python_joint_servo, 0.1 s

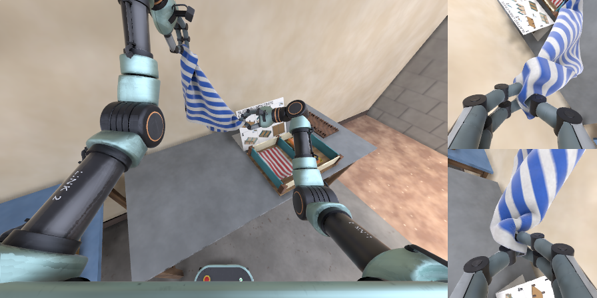R joints 41 5 75 57 -81 -13, 700 -91 420, 41 78 -47, 75 0 66, 0, tips 0 -6 145, 12 1 146, -12 3 146. L joints 85 -8 63 3 -111 -8, 720 137 708, 59 -14 -80, -76 25 -60, 0, tips 0 7 145, 12 -7 145, -12 -4 147. Torso joints 872. Base. Head 0 48. Camera 132 -1 852, 67 0 -74, 0 -100 0
right.servo_j([0.721, 0.081, 1.302, 0.992, -1.419, -0.224])
right.gripper.move(0.000)
right.move_thumb(0.000, -0.006, 0.145)
right.move_index(0.012, 0.001, 0.146)
right.move_middle(-0.012, 0.003, 0.146)
left.servo_j([1.481, -0.140, 1.106, 0.045, -1.936, -0.136])
left.gripper.move(0.000)
left.move_thumb(0.000, 0.007, 0.145)
left.move_index(0.012, -0.007, 0.145)
left.move_middle(-0.012, -0.004, 0.147)
torso.move(0.872)
base.move(0.000, 0.000, 0.000)
head.move(-0.001, 0.838)

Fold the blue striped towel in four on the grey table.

right.servo_j([0.774, 0.050, 1.403, 0.783, -1.519, -0.068])
right.move_thumb(0.000, 0.023, 0.126)
right.move_index(0.012, -0.021, 0.132)
right.move_middle(-0.012, -0.021, 0.133)
left.servo_j([1.417, -0.107, 1.196, 0.062, -1.939, -0.112])
left.move_thumb(0.000, -0.022, 0.126)
left.move_index(0.012, 0.014, 0.134)
left.move_middle(-0.012, 0.019, 0.134)
